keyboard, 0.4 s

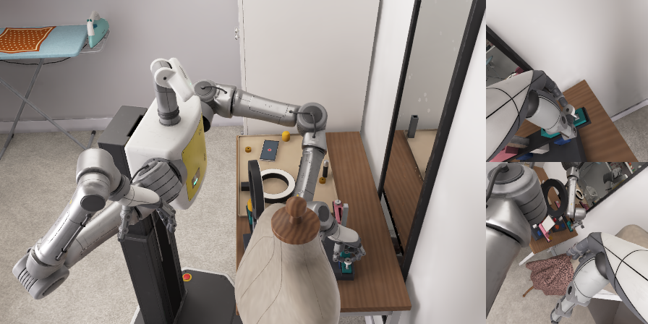R -281 945 844, -8 97 -21, 88 17 45, 104, tips 9 -10 133, 25 112 135, 7 113 135, -11 113 131. L 292 1343 1040, 2 100 -7, -100 2 -4, 7, tips 17 -37 122, 18 -72 124, 7 -48 72, -11 -45 64. Base. Camera 1515, -2 65 76, 100 4 0

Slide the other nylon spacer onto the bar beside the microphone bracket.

L> f8 x7
